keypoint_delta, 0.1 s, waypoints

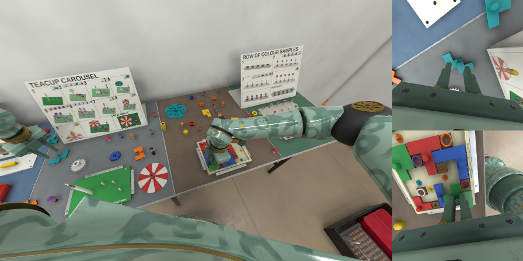R 82 531 239, 1 100 0, 34 0 -94, 11. L -657 531 272, 0 100 -2, 42 2 91, 28. Base. Camera 583, 0 80 60, 100 0 0

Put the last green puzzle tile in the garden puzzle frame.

R498505501506501489498501509 L500499500 B500500500
